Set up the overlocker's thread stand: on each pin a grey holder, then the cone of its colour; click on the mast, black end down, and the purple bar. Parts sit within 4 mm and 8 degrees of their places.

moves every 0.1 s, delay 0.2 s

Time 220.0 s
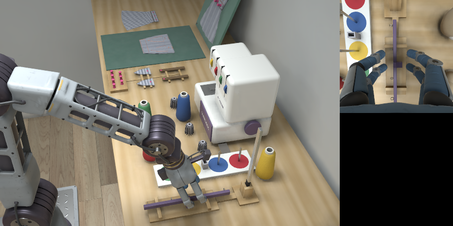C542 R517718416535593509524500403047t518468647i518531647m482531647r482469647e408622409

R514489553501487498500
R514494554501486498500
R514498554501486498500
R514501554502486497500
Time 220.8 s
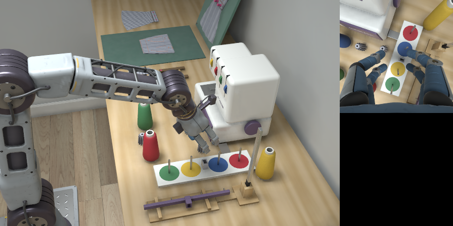C542 R526708456534591523556500417047t518468647i518531647m482531647r482469647e418623413

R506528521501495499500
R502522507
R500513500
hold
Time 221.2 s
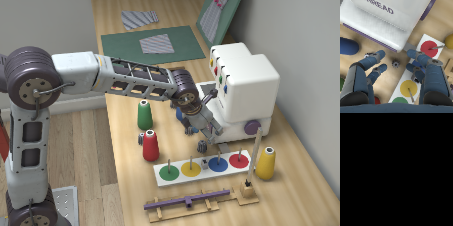C542 R529718472533590528566500425047t518468647i518531647m482531647r482469647e428625419

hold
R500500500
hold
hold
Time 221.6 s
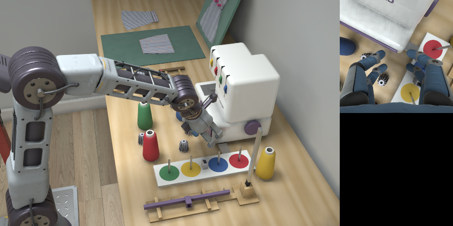C542 R529721472533590529566500425047t518468647i518531647m482531647r482469647e429625419

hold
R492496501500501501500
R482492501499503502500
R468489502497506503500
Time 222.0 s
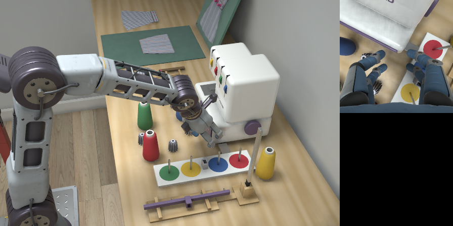C542 R529721472533590529566500425047t518468647i518531647m482531647r482469647e429625419

R459492503496508505500
R455496504496509506500
R459502503496508506500
R473508502498505504500
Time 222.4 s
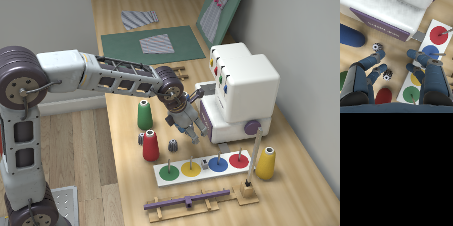C542 R516717472531592522559500419047t518468647i518531647m482531647r482469647e420623417

R488513501499503502500
R498511501
hold
R500500500
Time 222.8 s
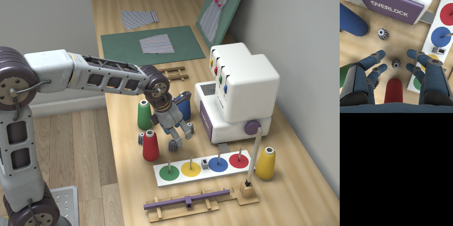C542 R506721473528594517553500415047t518468647i518531647m482531647r482469647e415622415

hold
R500501500
R501507501
R501513501
R500515501
R500513500
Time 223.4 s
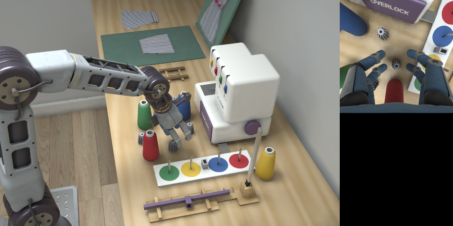C542 R506722473528594517553500415047t518468647i518531647m482531647r482469647e416623416

R500508500
hold
hold
R500500500
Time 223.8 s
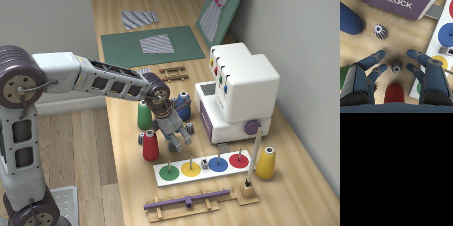C542 R506727473528594517553500415047t518468647i518531647m482531647r482469647e418623417

Rm500492500r500508500
Rm500487501r500513501
Rm500487501r500513501
Rm500486500r500514500
Rm500485498r500516498
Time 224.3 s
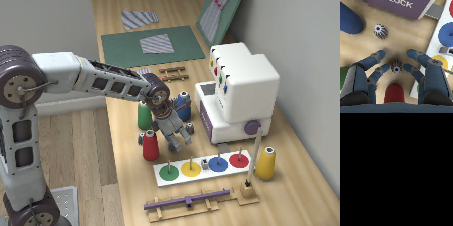C542 R506727473528594517553500415047t518468647i518531647m482523648r482477648e418623417

Rm500484497r500517496
Rm500483496r500518495
hold
Rm500483495
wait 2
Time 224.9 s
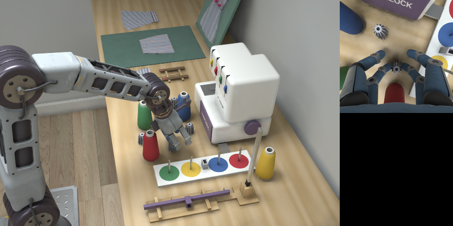C542 R506727473528594517553500415047t518468647i518531647m482519650r482481650e418623417

R501491499
R504480497500501500500
R516472490500503500500
R529472483500506500500
R538473477500509500500
R541475475500510500500
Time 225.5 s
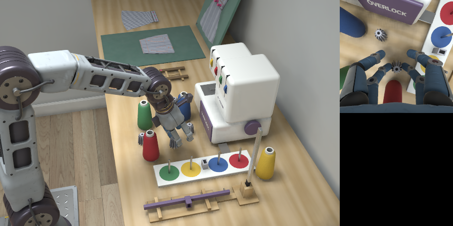C542 R509720471528594517552500414047t518468647i518531647m482519650r482481650e417623416

R543476474500510500500
R543478473500510500500
R541482474500509500500
R538487476499508499500
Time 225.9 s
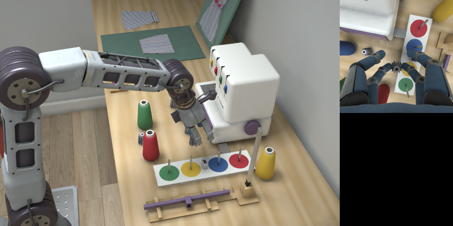C542 R525710462530595514540500408047t518468647i518531647m482520650r482481650e423624417

R527498484499505499500
R514508492
R504509498
hold
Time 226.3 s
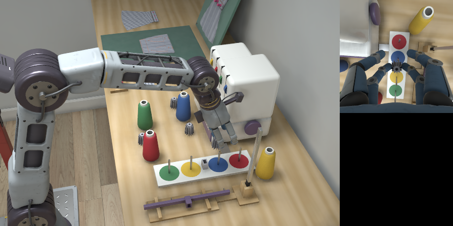C542 R540705453531595510530500405047t518469647i518531647m482520650r482481650e433626418

R500500500
R500500500
R500501500
R500504501
R501507501
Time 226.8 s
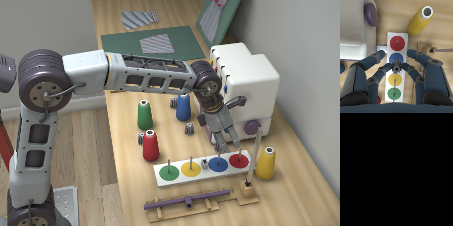C542 R542707452532594510530500405047t518468647i518531647m482520650r482481650e434626418

R501509501
R501510501
R500516501
R500523500
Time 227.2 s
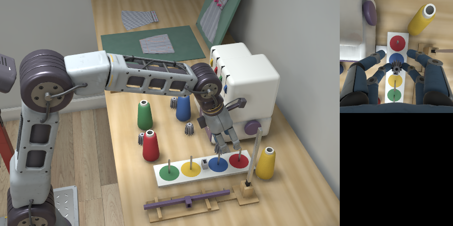C542 R542709453531594510530500405047t518468647i518531647m482520650r482481650e435627418

R500528500
R500528500
R500522500
R500514500
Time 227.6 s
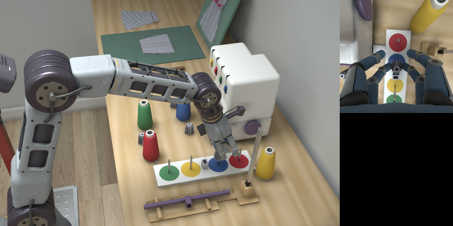C542 R542718453532594510530500405047t518468647i518531647m482520650r482481650e437627419

R500506500
hold
hold
Rm500487496r500513496
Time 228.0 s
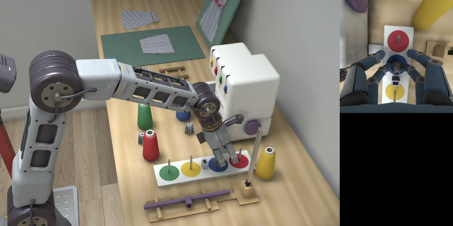C542 R542724453532594510530500405047t518469647i518531647m482520650r482481650e439628420

Rm500496499r500505499
R500500500m500501500r500499500
Rt500499500i500501500
Rt500498500i500502500r500499500
Rm500501500
Rt500496500i500504500m500503499r500497499
Rt500495500i500506500m500505498r500495498
Rt500497500i500504500m500504497r500496497
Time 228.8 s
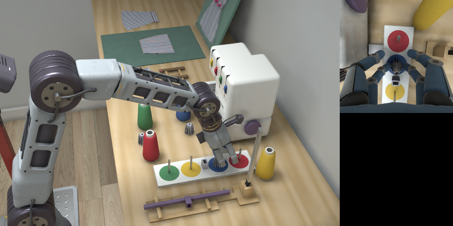C542 R542724453531594510530500405049t518467647i518532647m482522650r482479650e439628420

Ri500501500m500504498r500495498
R500495500t500499500i500501500m500507498r500493498
R500485500t500496500i500504500m500511499r500489499
R496473503t500497500
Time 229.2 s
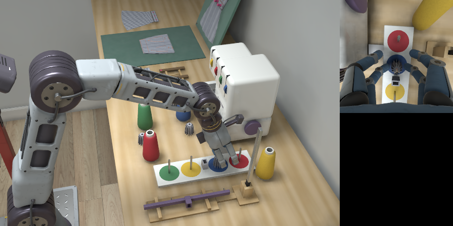C542 R542724453532594510530500405058t518463647i518537647m482526648r482475648e439628420

R487466511500498499500t500499500i500502500m500505500
R476466520501497499500t500501500i500499500
R467472527501495499500t500502500i500498500
R463479532501494498500t500503500i500497500
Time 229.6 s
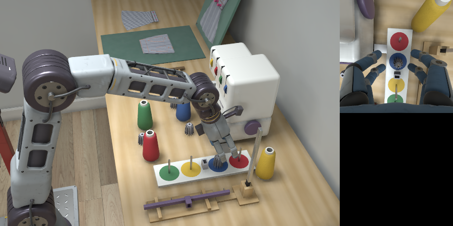C542 R540715455532594510531500405064t518460647i518540647m482536647r482465647e434626419

R462483536501494498500t500503500i500497500
R465484540501494498500
R471485544501493498500
R479485547501493498500
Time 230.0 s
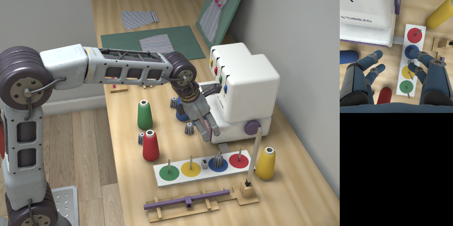C542 R525705467534593514538500407058t518463647i518537647m482536647r482464647e422623417

R487485550501493499500
R493486552501494499500
R499487553502494498500
R502493551502494498500
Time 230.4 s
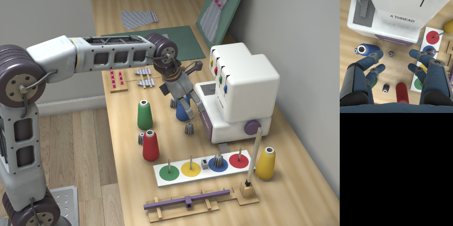C542 R516699486535592518546499411056t518464647i518536647m482536647r482464647e419623419

R503504546501495499500
R502514535501497499500
R502519518
R501516505
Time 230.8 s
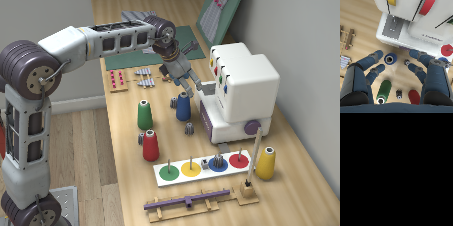C542 R515696506535591522553499415056t518464647i518536647m482536647r482464647e425625428

R500509500
hold
hold
R500510501
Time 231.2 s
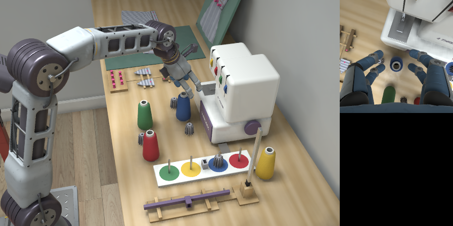C542 R515702511536591523554500416056t518464647i518536647m482536647r482464647e427627431

R500519501
R500524501
R500519500
R500512500
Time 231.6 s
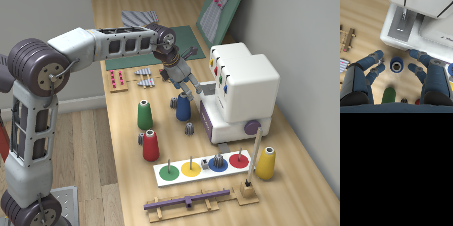C542 R515706511536591523554500416056t518464647i518536647m482536647r482464647e428627432

hold
hold
Rm500490500r500510500
Rm500488502r500512502
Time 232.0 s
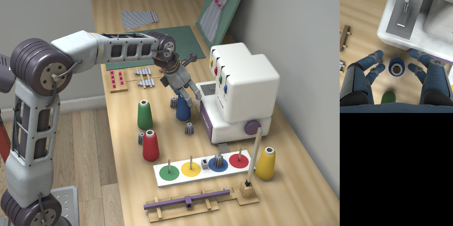C542 R515711511536591523554500416056t518464647i518536647m482536647r482464647e428627433

Rm500487502r500512502
Rm500487501r500513501
Rm500485499r500515500
Rm500483498r500516499
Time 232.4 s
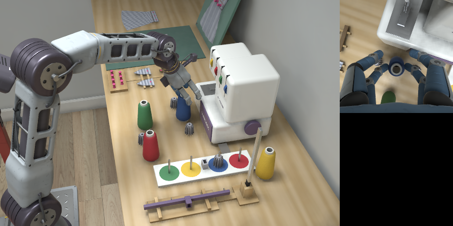C542 R515711511536591523554500416056t518464647i518536647m482526649r482474649e428627433

Rm500482497r500517497
hold
hold
R500490500
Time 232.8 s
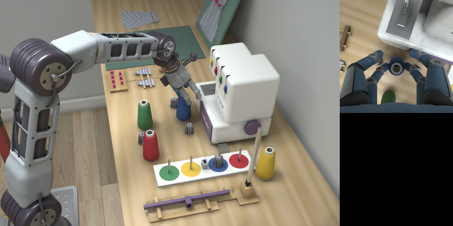C542 R515711511536591523554500416056t518464647i518536647m482525651r482475651e428627432

R500477499
R500460496500501500500
R499452490500503500500
R498451479500505500500
